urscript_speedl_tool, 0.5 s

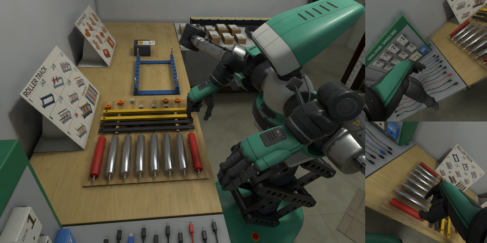R 76 518 680, 3 100 -2, -99 3 -12, 21, tips 15 21 124, 15 72 126, 6 43 74, -10 40 66, -22 39 60. L 159 408 342, 0 100 0, 99 0 11, 96, tips 15 12 123, 21 -106 124, 4 -106 125, -13 -107 122, -28 -104 102. Base. Camera 710, 3 62 78, 100 -4 0

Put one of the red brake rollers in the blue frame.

speedl(in_tool([-0.001, 0.002, 0.002, -0.03, -0.03, 0.00]), a=5) # right
rq_move(198) # right
set_thumb([0.000, 0.000, 0.000]) # right
set_index([0.000, 0.000, 0.000]) # right
set_middle([0.000, 0.000, 0.000]) # right
set_ring([0.000, 0.000, 0.000]) # right
set_little([0.000, 0.000, 0.000]) # right
speedl(in_tool([0.000, 0.000, 0.000, 0.00, 0.00, 0.00]), a=5) # left
rq_move(0) # left
set_thumb([0.000, 0.000, 0.000]) # left
set_index([0.000, 0.000, 0.000]) # left
set_middle([0.000, 0.000, 0.000]) # left
set_ring([0.000, 0.000, 0.000]) # left
set_little([0.000, 0.000, 0.000]) # left
set_base([0.000, 0.000, 0.000])
